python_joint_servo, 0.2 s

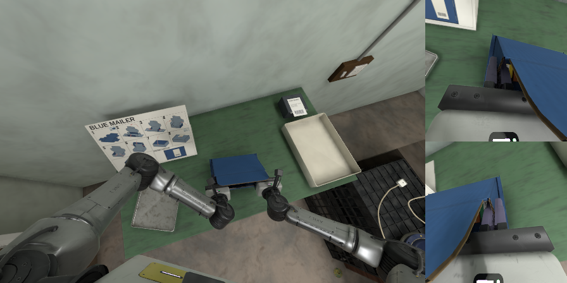R joints 32 48 -93 110 -34 -50 99, 401 -170 129, 79 28 -54, 31 -95 -4, 2. L joints 39 11 -111 101 -13 -113 126, 328 27 129, 78 30 -54, 39 -92 4, 4. Torso joints 539. Base. Head 13 69. Camera 214 13 883, 35 8 -93, 23 -97 0
right.servo_j([0.552, 0.838, -1.616, 1.921, -0.593, -0.871, 1.728])
right.gripper.move(0.002)
left.servo_j([0.679, 0.194, -1.942, 1.756, -0.225, -1.965, 2.204])
left.gripper.move(0.004)
torso.move(0.539)
base.move(0.000, 0.000, 0.000)
head.move(0.230, 1.200)

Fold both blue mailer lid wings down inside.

right.servo_j([0.488, 0.822, -1.603, 1.858, -0.805, -0.866, 1.864])
right.gripper.move(0.000)
left.servo_j([0.655, 0.158, -1.992, 1.675, -0.301, -1.999, 2.232])
left.gripper.move(0.018)
